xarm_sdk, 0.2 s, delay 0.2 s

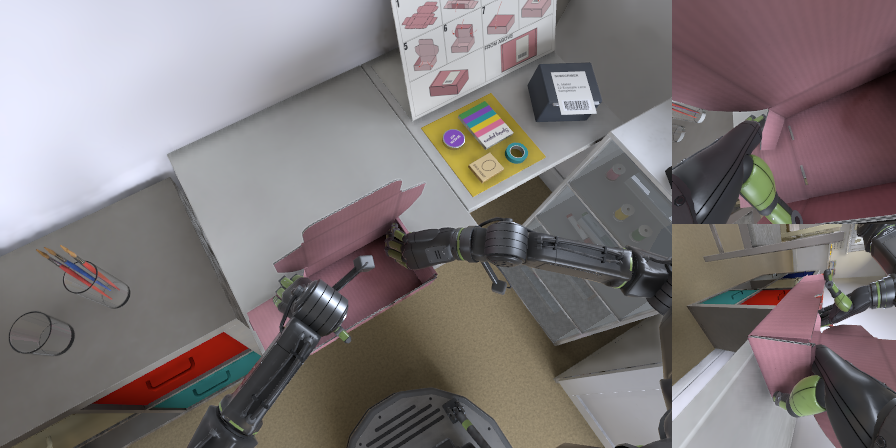R 512 -150 25, 73 -3 -68, 0 100 -4, 15, tips 15 37 125, 21 67 125, 4 65 125, -12 62 122, -28 57 110. L 463 73 29, -32 -8 -95, -92 -23 33, 96, tips 14 36 106, 20 -127 109, 4 -128 110, -12 -125 110, -29 -120 90. Base. Camera 286 116 903, 34 -17 -92, -49 -87 -2
right.set_servo_cartesian([512.0, -149.7, 25.1, -176.7, 47.0, -177.5])
right.set_gripper_position(129)
right.move_thumb(14.8, 36.6, 124.9)
right.move_index(20.6, 66.9, 125.4)
right.move_middle(3.7, 65.4, 125.4)
right.move_ring(-12.4, 61.6, 122.3)
right.move_little(-27.8, 56.6, 109.8)
left.set_servo_cartesian([463.4, 72.9, 28.8, 160.9, -0.1, -75.8])
left.set_gripper_position(850)
left.move_thumb(14.5, 36.3, 106.3)
left.move_index(19.8, -126.9, 108.6)
left.move_middle(3.7, -127.9, 109.7)
left.move_ring(-12.4, -124.5, 110.1)
left.move_little(-28.9, -119.8, 89.6)
base.move(0.0, 0.0, 0.0)

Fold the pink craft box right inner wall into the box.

right.set_servo_cartesian([512.2, -149.4, 20.1, -171.3, 48.5, -173.4])
right.set_gripper_position(0)
right.move_thumb(21.0, 77.4, 99.9)
right.move_index(19.7, 42.7, 116.6)
right.move_middle(4.9, 51.7, 120.1)
right.move_ring(-11.9, 54.0, 119.4)
right.move_little(-27.2, 60.9, 109.0)
left.set_servo_cartesian([461.8, 73.6, 17.6, 161.0, 0.5, -75.9])
left.move_thumb(15.4, 30.8, 110.4)
left.move_index(20.6, -126.6, 108.7)
left.move_middle(3.9, -127.8, 110.1)
left.move_ring(-12.5, -124.4, 110.2)
left.move_little(-28.6, -119.9, 89.6)
base.move(0.1, 0.0, 0.0)
